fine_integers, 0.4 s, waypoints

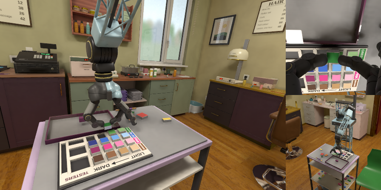R 746 285 57, -2 -7 -100, -16 -98 7, 20, tips 0 -24 158, 30 101 173, 0 19 160, -30 101 173. Base. Camera 301 490 329, 73 -62 -28, -62 -78 8
74631,28455,5733,30627,-2525,-220,2011,0,-2392,15812,3034,10112,17328,0,1950,16006,-3034,10096,17333,0,0,0

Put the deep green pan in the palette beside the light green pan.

73726,31159,5098,30588,-2284,-223,556,0,-2083,15647,3034,10074,17348,0,1431,15785,-3034,10058,17353,7,1,0
